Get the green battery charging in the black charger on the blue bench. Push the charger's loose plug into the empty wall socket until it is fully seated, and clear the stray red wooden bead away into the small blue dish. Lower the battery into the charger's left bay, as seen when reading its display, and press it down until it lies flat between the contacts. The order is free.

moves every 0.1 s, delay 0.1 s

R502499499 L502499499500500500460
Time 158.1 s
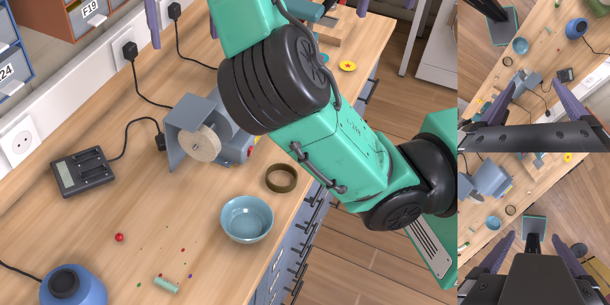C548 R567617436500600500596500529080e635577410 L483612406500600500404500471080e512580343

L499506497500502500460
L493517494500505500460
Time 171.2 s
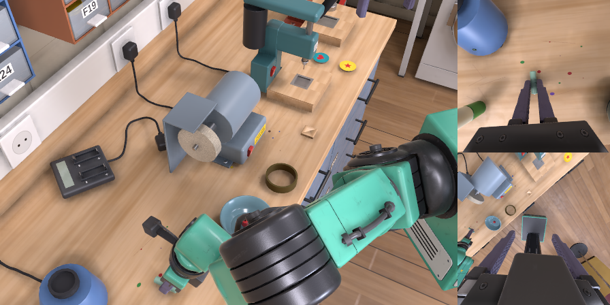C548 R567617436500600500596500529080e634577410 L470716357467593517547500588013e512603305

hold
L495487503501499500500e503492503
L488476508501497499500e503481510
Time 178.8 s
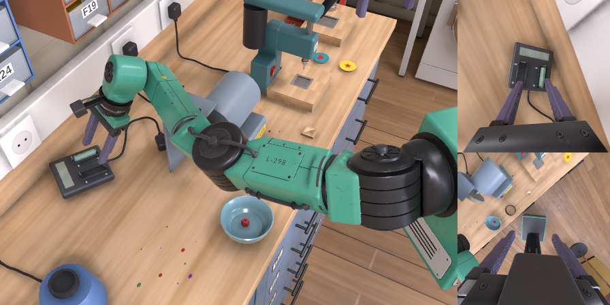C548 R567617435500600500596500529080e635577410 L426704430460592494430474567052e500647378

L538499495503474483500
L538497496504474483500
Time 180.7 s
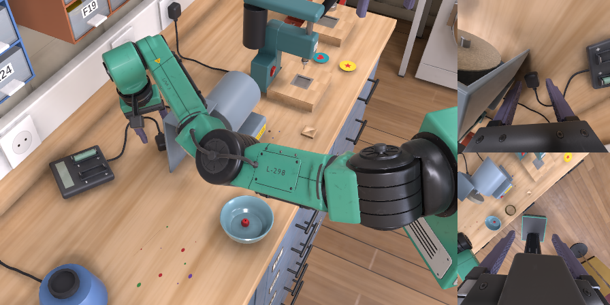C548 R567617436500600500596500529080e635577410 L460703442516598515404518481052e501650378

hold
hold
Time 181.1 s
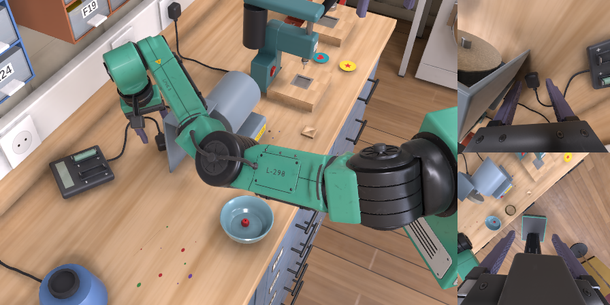C548 R567617436500600500596500529080e635577410 L460703442516598515404518481052e501650378

L505511503500502501500
L506515504500503502500
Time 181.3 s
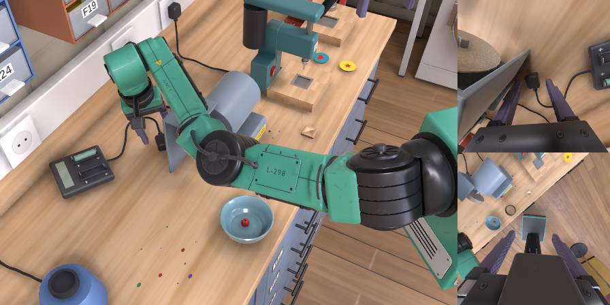C548 R567617435500600500596500529080e635577410 L460705442516598515403518482052e501650378

L506516504500502502500
L505512502
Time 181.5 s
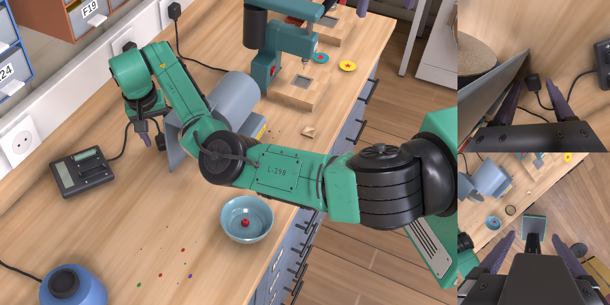C548 R567617436500600500596500529080e635577410 L461709444515598514403517484052e502651379

L504506500
hold
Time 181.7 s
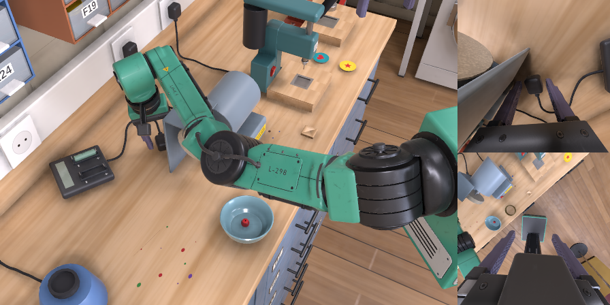C548 R567617436500600500596500529080e635577410 L462711444514598514403516484052e503652380

L502499499
hold
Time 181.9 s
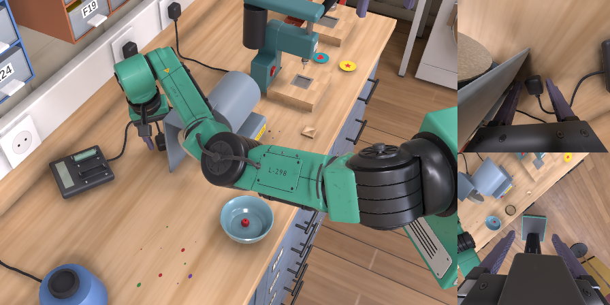C548 R567617435500600500596500529080e635577410 L462712444514598514403516484052e503653379

hold
L502499499500500500460
L502499499500500500460
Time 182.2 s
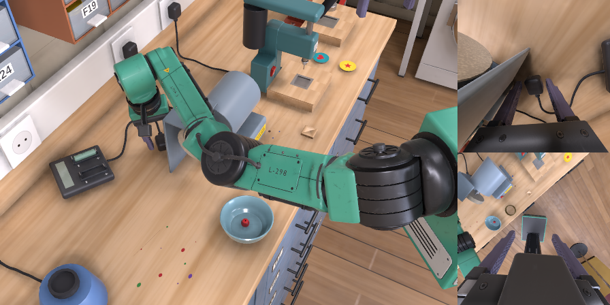C548 R567617436500600500596500529080e635577410 L462712444514598514403516484052e503653380

L501498499500500500460
L501498499500500500490
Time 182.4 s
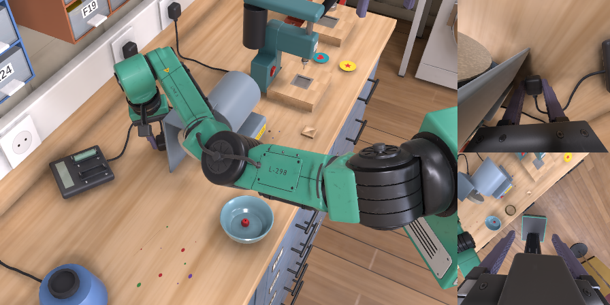C548 R567617436500600500596500529080e635577410 L462712444514598514403516484033e503653380

L502498499500500501490
L502498499500500501490
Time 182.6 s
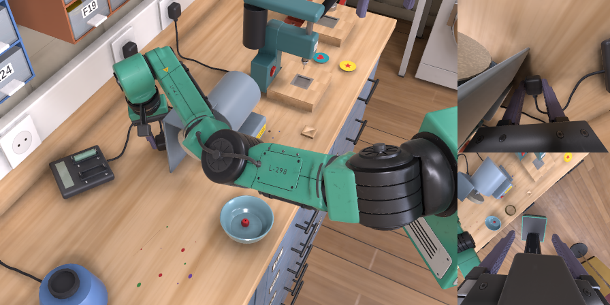C548 R567617436500600500596500529080e635577410 L462712444514598514403516484033e503652380

hold
hold
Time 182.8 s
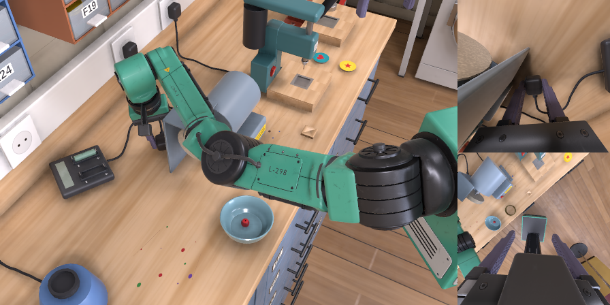C548 R567617436500600500596500529080e635577410 L462711444514598514403516484033e503652380

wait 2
L498492487497506499500
L493486475493512499500
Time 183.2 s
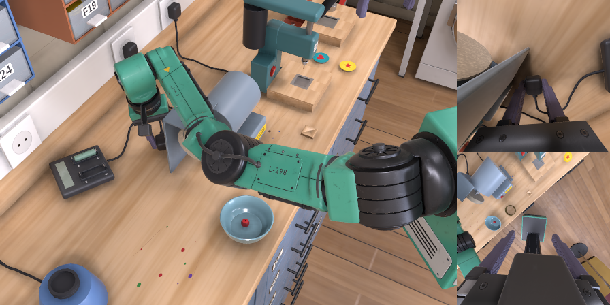C548 R567617436500600500596500529080e635577410 L462712444514598514403516484033e503652380

L489482467488518500500
L489480464485523501500
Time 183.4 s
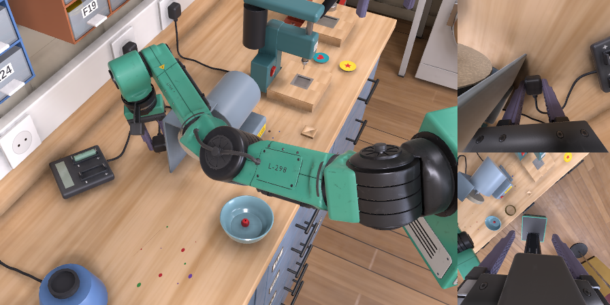C548 R567617436500600500596500529080e635577410 L460709440516598508402516492033e503650381

L489478464484525503500e509470523
L489479465484526505500e498488504
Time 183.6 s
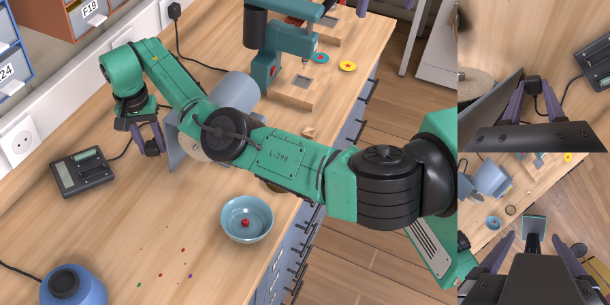C548 R567617435500600500596500529080e635577410 L457705432516599495402516507033e504642386

L489481467484526506500e488505484
L490484468484525507500e484512476
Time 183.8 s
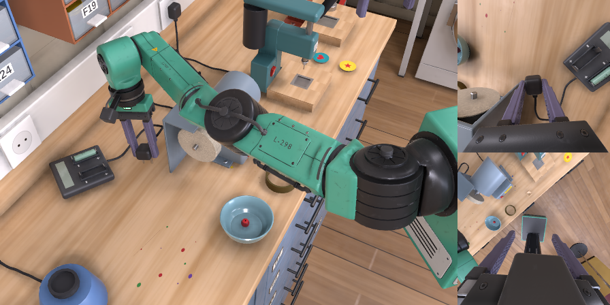C548 R567617436500600500596500529080e635577410 L454701425510598481404514524033e504639387

L489485471485525507500e487510475
L489485474487525508500
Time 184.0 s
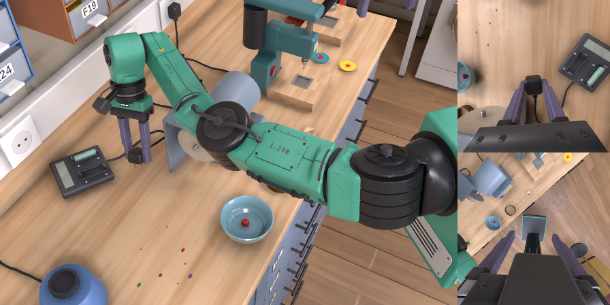C548 R567618436500600500596500529080e635577410 L451697419499595468410513541033e500642381

L488486478488525510500
L487486480489524512500
